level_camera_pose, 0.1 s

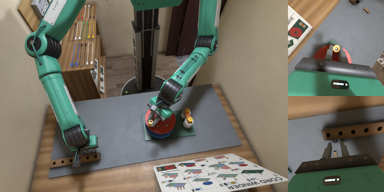R -265 802 213, 0 100 0, -98 0 -21, 29. L 38 705 319, -37 88 -29, -62 0 78, 20. Base. Camera 851, 0 83 56, 100 0 0
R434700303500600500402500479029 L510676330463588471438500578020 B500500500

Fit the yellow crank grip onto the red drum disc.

L510678330463588471438500578000
